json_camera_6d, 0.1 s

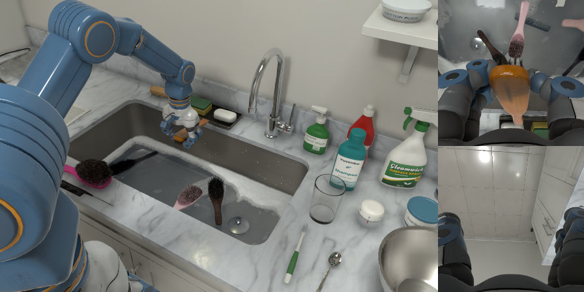R -121 182 320, -2 78 63, 51 -53 68, 115, tips 0 -72 116, 15 70 117, -15 70 117. L -111 -26 1069, -2 79 62, -91 -26 31, 25, tips 0 25 114, 15 -22 116, -16 -25 117. Camera 1047, 2 -78 -63
{"right": {"position": [-0.121, 0.182, 0.320], "rotation": [-0.859, -0.331, 0.391, 0.512, -0.531, 0.675], "gripper": 0.115, "thumb": [0.000, -0.072, 0.116], "index": [0.015, 0.070, 0.117], "middle": [-0.015, 0.070, 0.117]}, "left": {"position": [-0.111, -0.026, 1.069], "rotation": [-0.410, 0.558, -0.721, -0.912, -0.264, 0.314], "gripper": 0.025, "thumb": [0.000, 0.025, 0.114], "index": [0.015, -0.022, 0.116], "middle": [-0.016, -0.025, 0.117]}}

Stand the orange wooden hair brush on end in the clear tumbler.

{"right": {"position": [-0.121, 0.182, 0.320], "rotation": [-0.859, -0.331, 0.390, 0.512, -0.531, 0.675], "gripper": 0.115, "thumb": [0.000, -0.072, 0.116], "index": [0.015, 0.070, 0.117], "middle": [-0.015, 0.070, 0.117]}, "left": {"position": [-0.088, -0.037, 1.036], "rotation": [-0.240, 0.480, -0.844, -0.970, -0.157, 0.187], "gripper": 0.010, "thumb": [0.000, 0.011, 0.107], "index": [0.015, -0.012, 0.110], "middle": [-0.016, -0.012, 0.111]}}
